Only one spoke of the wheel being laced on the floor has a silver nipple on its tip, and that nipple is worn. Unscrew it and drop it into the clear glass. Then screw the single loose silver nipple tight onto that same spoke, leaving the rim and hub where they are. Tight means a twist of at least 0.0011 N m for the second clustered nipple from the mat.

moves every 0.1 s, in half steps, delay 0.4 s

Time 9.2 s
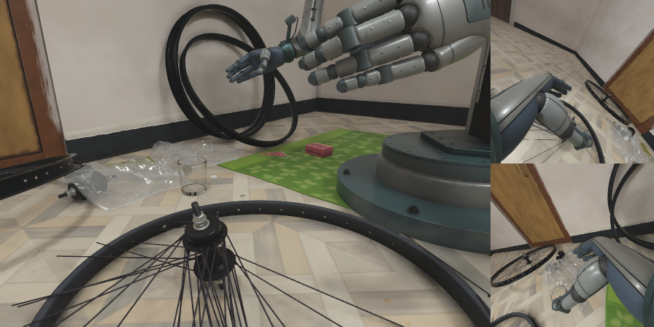C518 R498504483441548435426501567093t515490622i521603619m504605623r487605619l472601598e570408525 L523496337433539563568500573093t515510622i521397619m504395623r487394619l472398598e554404356

hold
Lm500501500
Li498500500m500515501r500508502l500502501
Li496500500m500539494r500536501l501519507
Li495500500m501558477r501558485l504543503
Lm502552466r503561465l509561482
Lm502531470r504540462l509549468
Li499500500r503517471
Lm501503493r501503489l503508483
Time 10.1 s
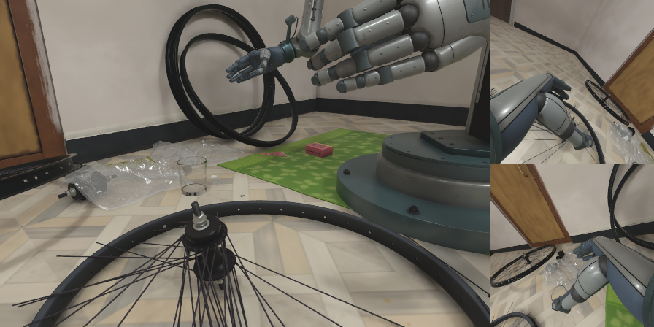C518 R498504483441548435426501567093t515490622i521603619m504605623r487605619l472601598e570408525 L523496337433539563568500573086t515510622i519397619m504421622r487416622l472409603e554404356

Lt500499500i500501500r500501494
R501498508 Lt500488500i499511503r500501497l501501497
R503492523 Lr500501497
R507488531 Lt500489500
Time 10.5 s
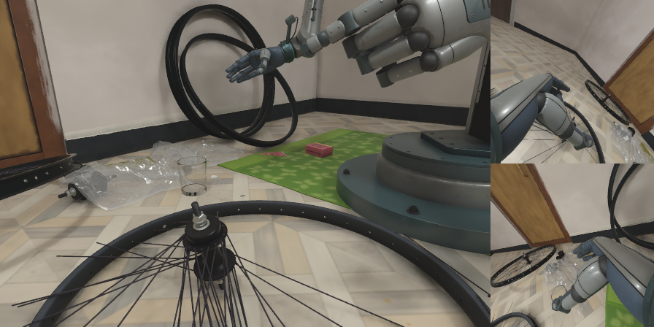C518 R498504483441548435426501567093t515490622i521603619m504605623r487605619l472601598e570408525 L523496337433539563568500573065t515510622i516397619m506463589r491468582l481466575e554404356

R506488533 Lt500488500i500510502
R506490533 Lt500489500i500511502
R506490533 Lt500490500i500512501
R506488533 Lt500494500i500513501
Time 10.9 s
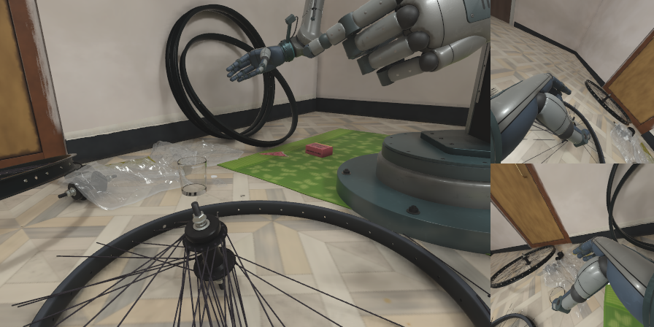C518 R499503486441548435426501567093t515490622i521603619m504605623r487605619l472601598e572407527 L523496337433539563568500573050t515500622i515406621m507464587r491468579l481468571e554404356

R506488533 Lt500495500i500511500
R506488533 Lt500496500i500509500
R504488535 Lt500495500i500509500
R504490533 Lt500493500i500507500
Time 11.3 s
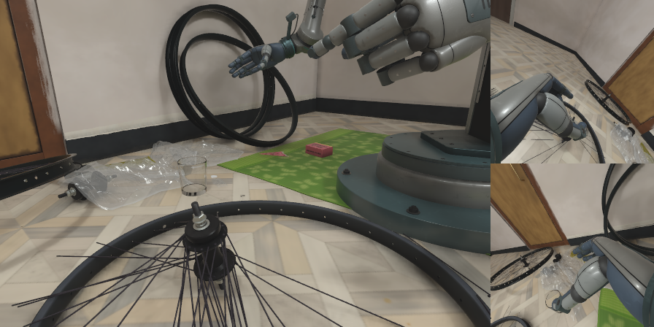C518 R500501493441548435426501567093t515490622i521603619m504605623r487605619l472601598e578405532 L523496337433539563568500573031t515488622i515419623m507464587r491468579l481468571e554404356

R506490533 Lt500492499i501507499
R506488533 Lt500492499i501505499
R504488533 Lt500489500
R504488533 Lt500491500i500499500
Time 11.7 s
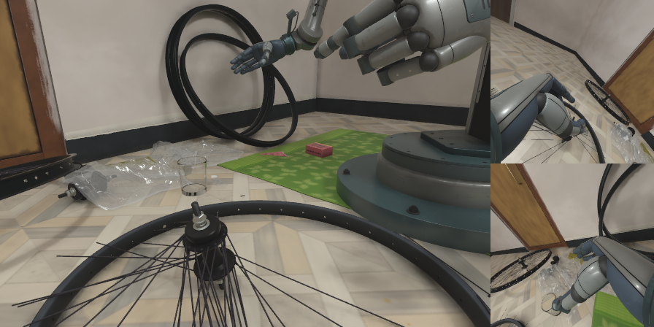C518 R501498501441548435426501567093t515490622i521603619m504605623r487605619l472601598e584404536 L523496337433539563568500573020t515482622i515431623m507464587r491468579l481468571e554404356

R506490535 Lt500497500i499497501
R505492525 Lt500497500
Li500499500
Li501503500
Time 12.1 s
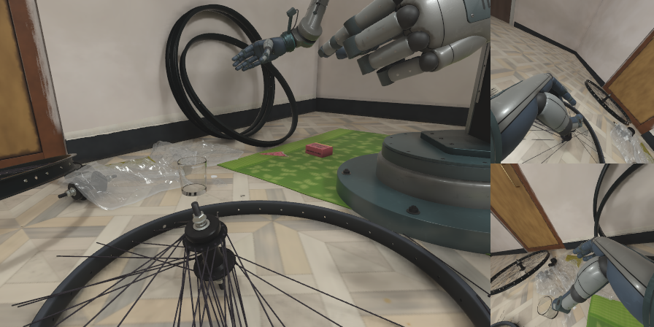C518 R502495508441548435426501567093t515490622i521603619m504605623r487605619l472601598e590403540 L523496337433539563568500573006t515471622i516437622m507464587r491468579l481468571e554404356

hold
Li500501500
Li500502500
L498500500t500495498i500503499m500500499r500501499l501500499
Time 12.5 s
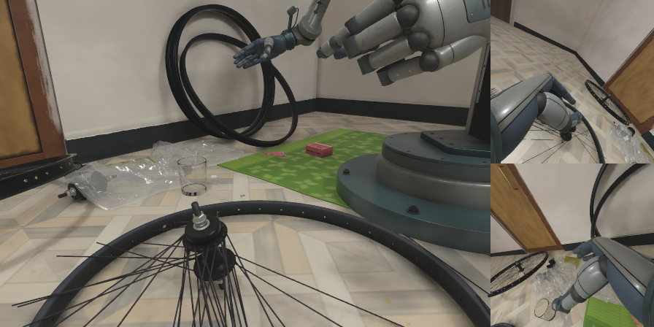C518 R503494512441548435426501567093t515490622i521603619m504605623r487605619l472602598e595403542 L523496337433539563568500573003t515467622i515435623m507464587r491468579l481468571e554404356

L492502501496502502500t500499500i500502500m499500500r500500499l501500500
L480506502489504505500t500497499i500503499m500500499
L468510502483504506500t501491497i501510498m500501497r500501497l501500498
L455512505477504509500t502481492i503520494m500502496r500501496l501501496e487512505
L445514510471506511500t503476488i505525490m500502496r500501496l502501496e483516506
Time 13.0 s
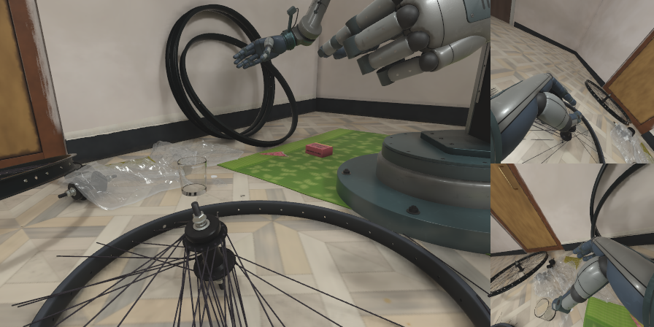C518 R503494512441548435426501567093t515490622i521603619m504605623r487605619l472602598e595403542 L522496337433539563568500573000t515466622i516438622m507464587r491468578l482468570e554404356

L432516510466506514500t499508503i499491502m500499502r500500502l500499502e484518502
L422516515464504516500t499509503r500499503l500499502e481520504
L413516520462502518500t499509503i499490502
L404516527458498519500m500500502l500499502
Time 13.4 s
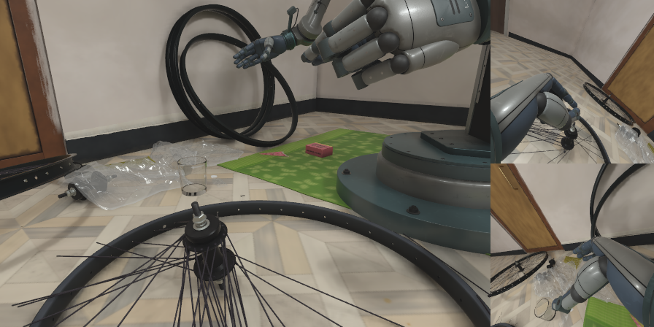C518 R503494512441548435426501567093t515490622i521603619m504605623r487605619l472602598e595403542 L516498338433543560570512570000t516458619i517447620m506464584r491469576l482468568e553406356

L402514531458494519500l500500502e479526506
L395510538458490519500i499500500e481528504
L395508542460484518500e481530504
L394504546462480516500i500501500e479532508
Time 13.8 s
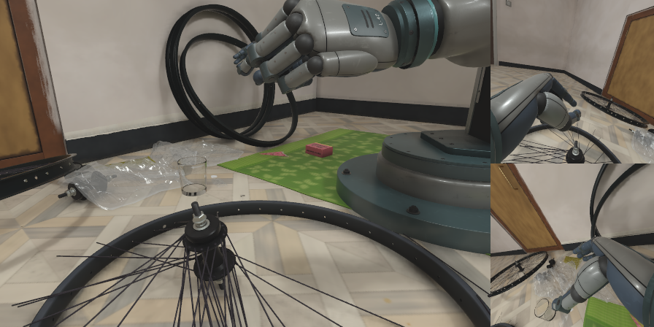C518 R503494512441548435426501567093t515490622i521603619m504605623r487605619l472602598e595402542 L498501341429550550569539561000t515465622i516439622m506463586r491469578l482468569e549410357

L398500545466474512500e481532506
L404498545469468505500e481534508
L414498547474466499500e483532508
L422498545481464492500e485530508
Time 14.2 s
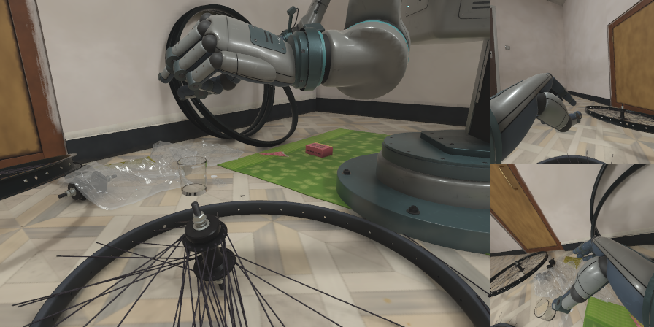C518 R503494512441548435426501568093t515490622i521603619m504605623r487605619l472602598e595403542 L475504348419551528558566548001t515467622i516438622m506464587r491468579l482468570e544417358

L431502542488464484500e485534506
L443502542493466477500e487530507
L453506541497468470500e489528507
L463508540504472466500e492528503
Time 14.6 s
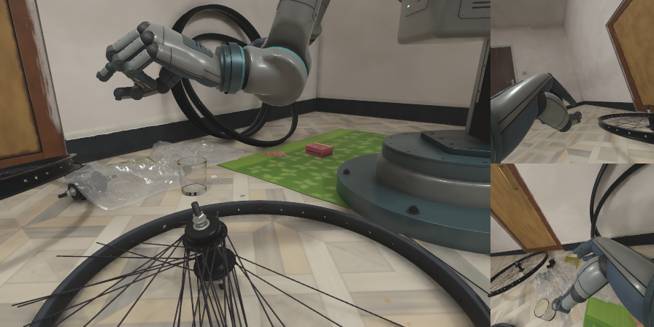C518 R503494512441548435426501568093t515490622i521603619m504605623r487605619l472602598e595402542 L454503357413550497544579543001t515467622i516438622m506464587r491468579l482468570e540424360

L471510539510478463500e494526501
L477510540514484461500e494526501
L483508540516490462500e496520502
L488508539518494462500e496520502
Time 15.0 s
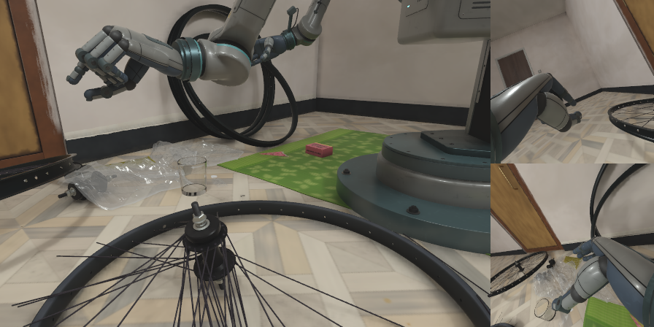C518 R503494512441548435426501567093t515490622i521603619m504605623r487605619l472602598e595403542 L441505365427562472545574550001t515467622i516438622m506464587r491468579l482468570e537431361

L491506539520498466500e498522498
L494504536522502470500e498518498
L494500532521506474500e500510498
L495498530521506478500e502510496
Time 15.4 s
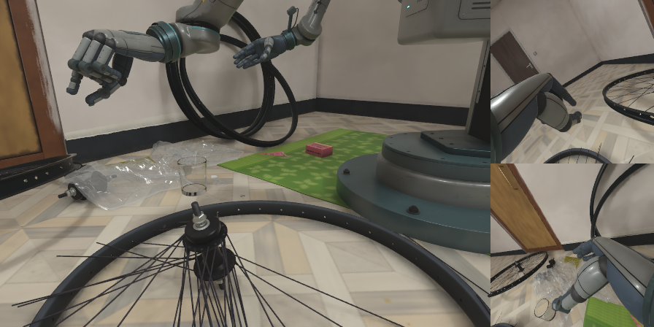C518 R503494512441548435426501568093t515490622i521603619m504605623r487605619l472602598e595403542 L437508374452583471555554563001t515467622i516438622m506464587r491468579l482468570e536436362

L497498524518506484500e500510496
L498498518514506487500e500510496
L498496514509504491500
L499498508507502495500
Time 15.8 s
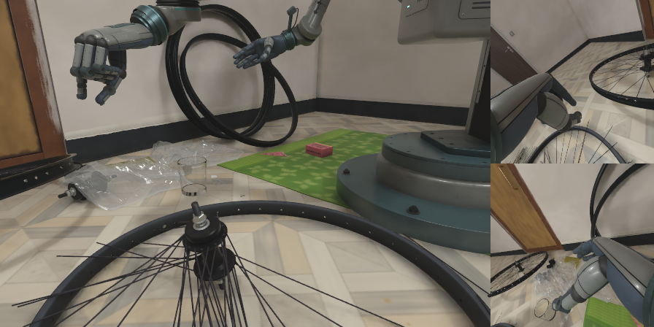C518 R503494512441548435426501567093t515490622i521603619m504605623r487605619l472602598e595403542 L436509382473595485566530569001t515467622i516438622m506464587r491468579l482468570e535440362

hold
hold
L500500500
R500504500 L500504500
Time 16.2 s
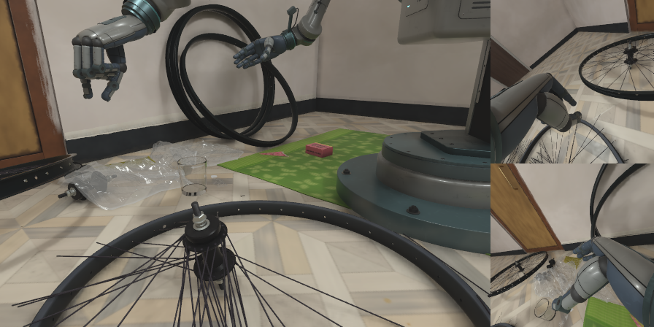C518 R503494512441548435426501567093t515490622i521603619m504605623r487605619l472602598e595403542 L436509387482598497571515569001t515467622i516438622m506464587r491468579l482468570e535442362

R500514500e500514500 L500512500e500514500
R500526500e500526498 L500526500e500526500
R500536500e502536498 L500538500e500538500
R500542500e500544502 L498544500e500544500
R500552500e494550503 L500552500e500546502
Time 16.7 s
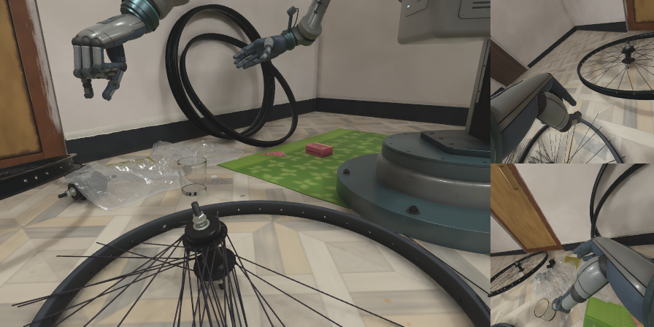C518 R503494512441548435426501567093t515490622i521603619m504605623r487605619l472602598e595403542 L436509388483599498571513569001t515467622i516438622m506464587r491468579l482468570e535442362

R500552500e494550503 L500552500e500546502
R500544500e498542502 L500544500e500542500
R500536500e500538500 L500536500e500538500
R500538502e500538500 L500538500e500538500
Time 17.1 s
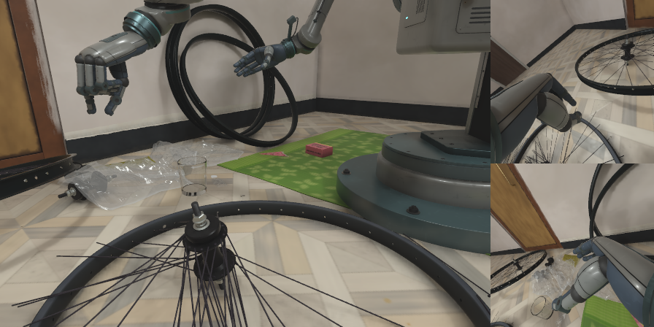C518 R503502512441548435426501567093t515490622i521603619m504605623r487605619l472602598e595410542 L436516387483599498571513569001t515467622i516438622m506464587r491468579l482468570e535450362

R500538502e500538498 L500536500e500538500
R500540500e500540498 L500538500e500540500
R500540498e500542500 L500540500e500542500
R500538500e502538500 L500538500e500538500
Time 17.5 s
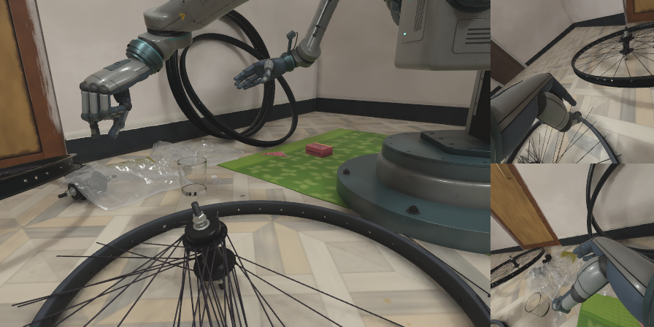C518 R503512512441548435426501567093t515490622i521603619m504605623r487605619l472602598e594420542 L436527388483599498571513569001t515467622i516438622m506464587r491468579l482468570e535459362

R500542500e500542500 L500542500e500540500
R500540500e500542500 L500542500e500542500
R500540500e500540500 L500542500e500540500
R500540500e500540500 L500538500e500540500
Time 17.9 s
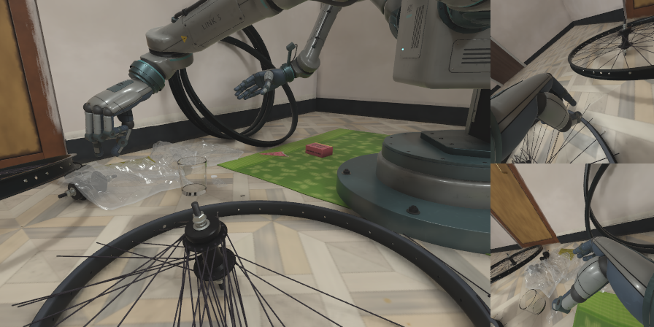C518 R503521512441548435426500567093t515490622i521603619m504605623r487605619l472602598e594429542 L436535388483599498571513569001t515467622i516438622m506464587r491468579l482468570e535468362

R500538500e500538498 L500538500e500538498
R500538500e500538498 L500538500e500540498
R500536500e504536498 L500536500e500538498
R500524500e508528497 L500524500e502530498
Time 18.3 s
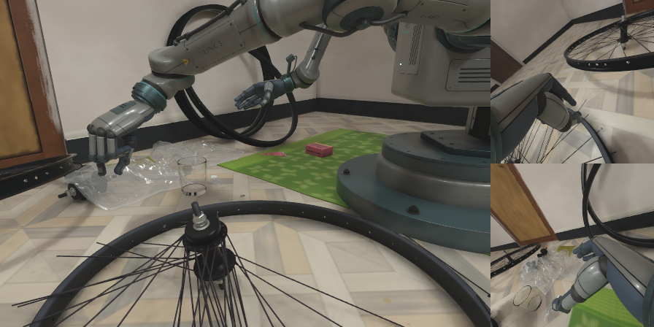C518 R503530512441548435426500567093t515490622i521603619m504605623r487605619l472602598e594438542 L436544388483599498571513569001t515467622i516438622m506464587r491468579l482468570e535477362

R500512500e506514497 L500512500e500518498
Re500504498
hold
hold
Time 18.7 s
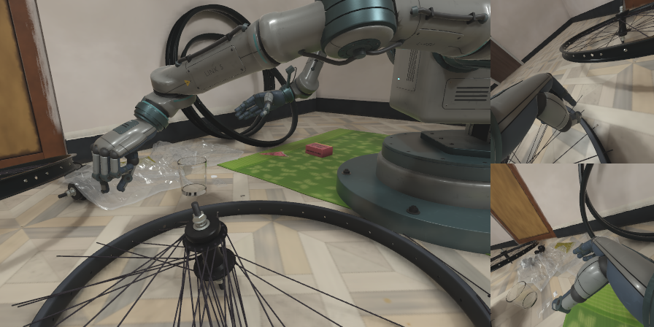C518 R503538512441548435426501567093t515490622i521603619m504605623r487605619l472602598e594446542 L436553388483599498571513569001t515467622i516438622m506464587r491468579l482468570e535486362

hold
L500506500
L498534498
L494564495500502500500
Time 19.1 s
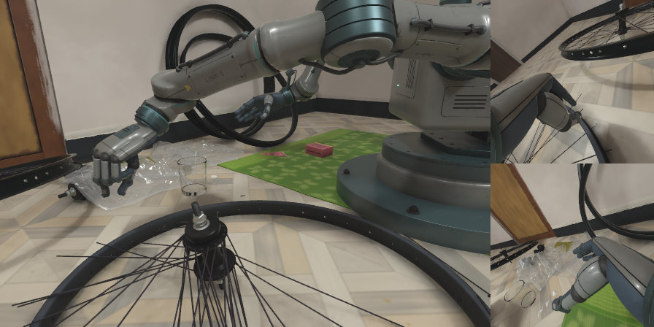C518 R503540512441548435426501567093t515490622i521603619m504605623r487605619l472602598e595448542 L436554388483599498571513569001t515467622i516438622m506464587r491468579l482468570e535488362

L494580495
L494572495
L498544498
L500516500
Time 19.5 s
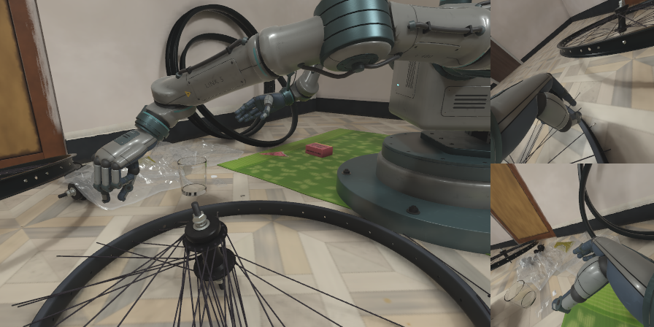C518 R503540512441548435426501567093t515490622i521603619m504605623r487605619l472602598e595448542 L435559387483599498571513569001t515467622i516438622m506464587r491468579l482468570e535489362

hold
hold
L499504508
L498508518
